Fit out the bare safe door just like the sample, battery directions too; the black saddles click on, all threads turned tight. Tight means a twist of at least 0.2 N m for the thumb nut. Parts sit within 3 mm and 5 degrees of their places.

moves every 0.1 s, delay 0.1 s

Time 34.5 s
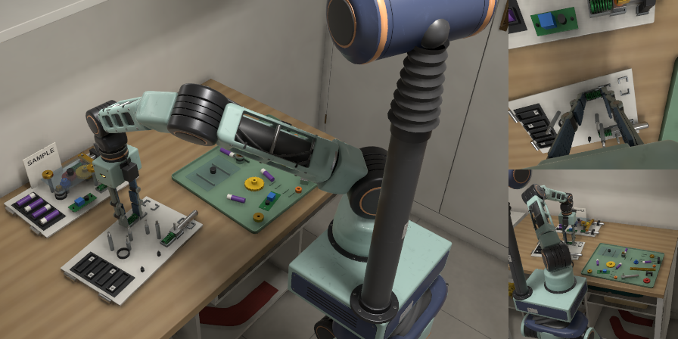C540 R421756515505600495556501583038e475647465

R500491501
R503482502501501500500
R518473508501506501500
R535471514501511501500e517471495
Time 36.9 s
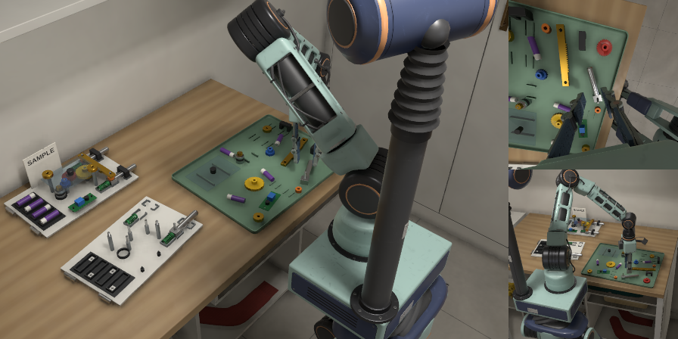C540 R534749564500600499596500473038e501625503

R500500500
hold
hold
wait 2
R500500500500500500488
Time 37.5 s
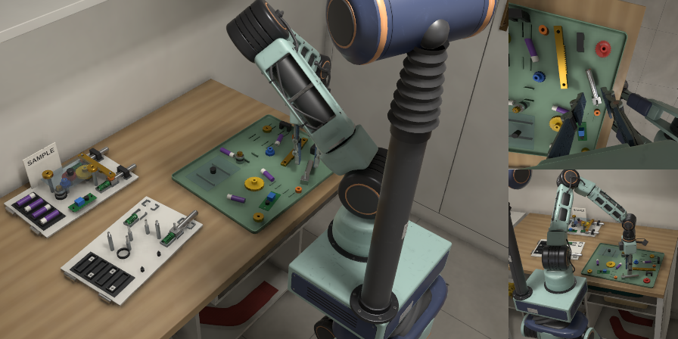C540 R534749564500600499596500474038e501625503

hold
hold
hold
R501504501500500501500
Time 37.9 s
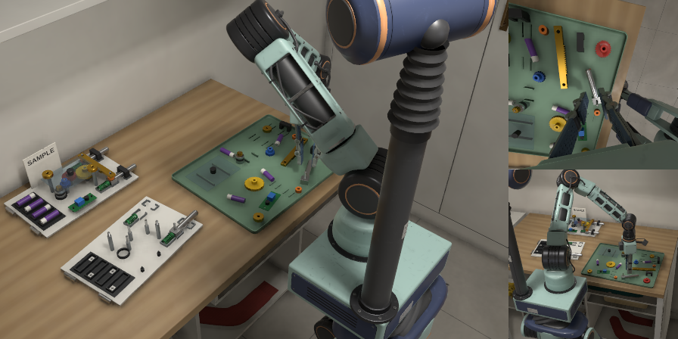C540 R534749564500600499596500474026e501625503

R502512502501501501500
R502517503
R501517501
R500514500
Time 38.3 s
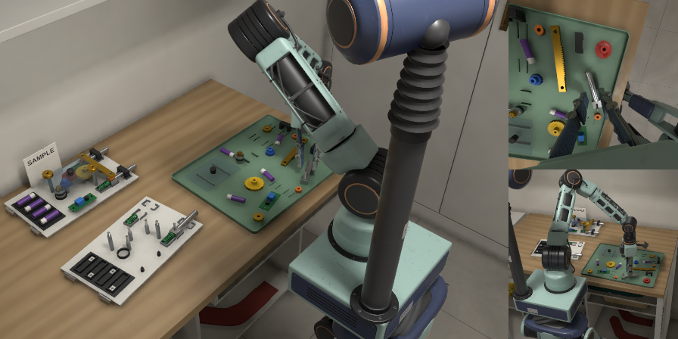C540 R535754564499600500596500473026e501628507

R500510500
R500505500
R500502500
hold
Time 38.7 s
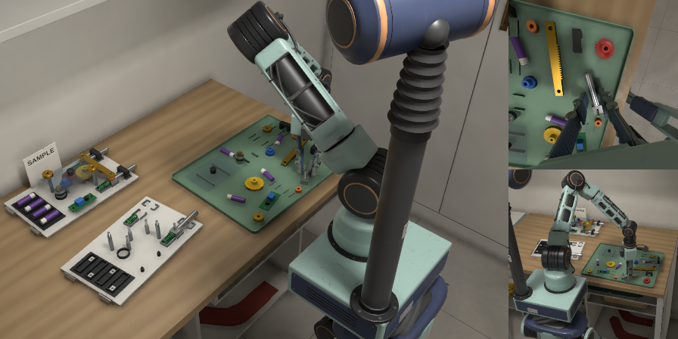C540 R535758564499600500596501473026e501629509

hold
R500500500500500500482
hold
hold
hold
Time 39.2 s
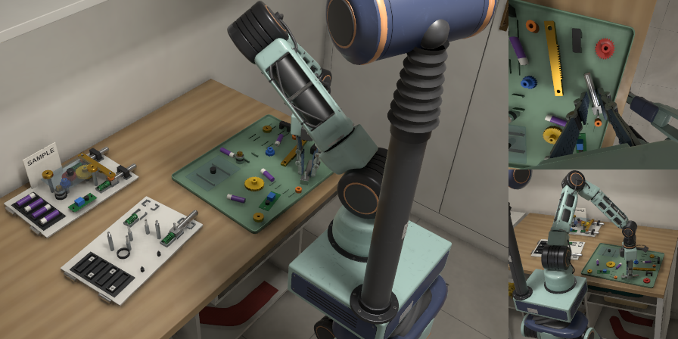C540 R535758564499600500596501473016e501629509

hold
hold
R500498500
R500491500e499497495
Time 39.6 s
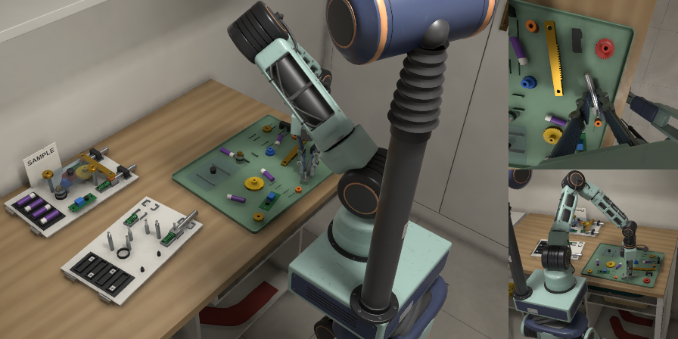C540 R535758564499600500596501473015e501629509

R496483499e498493488
R478479493500502500500e493490475
R459478486500504500500e487490463
R447484482500505500500e482495459
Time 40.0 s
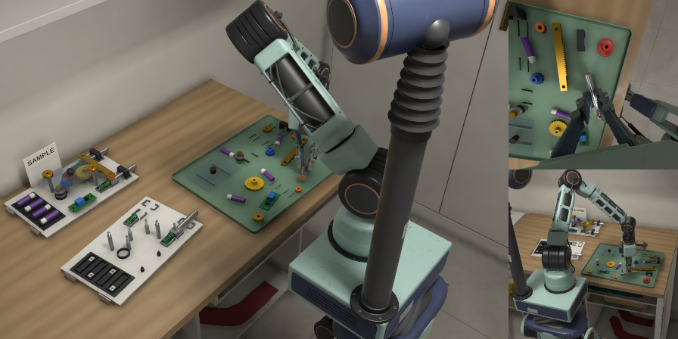C540 R529751562499600500596501471015e498625498

R443492481500505500500e481501461
R442497482500505500500e483504465
R442497482500505501500e485505468
R443498481500504501500e486507469
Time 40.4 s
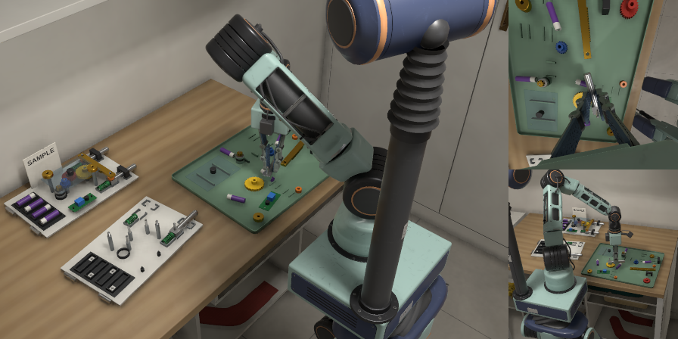C540 R503747554500600500593500463015e490627481

R443498481500504501500e488509471
R443497481500505501500e489510473
R442497481500505501500e489511476
R442498481500505501500e489513478
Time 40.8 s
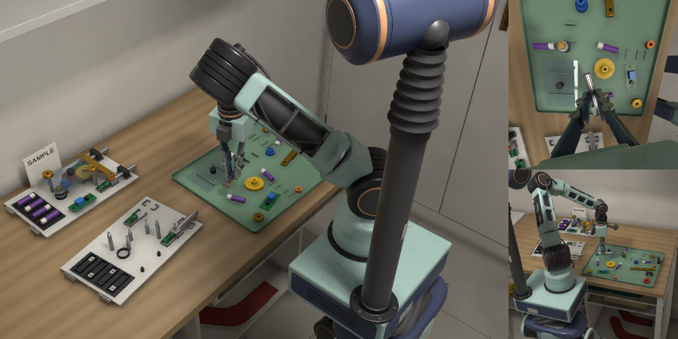C540 R478746545500600500590500457015e484632468

R443498481500505501500e489515481
R442497481500505501500
R441498482500505501500
R443501482500505501500
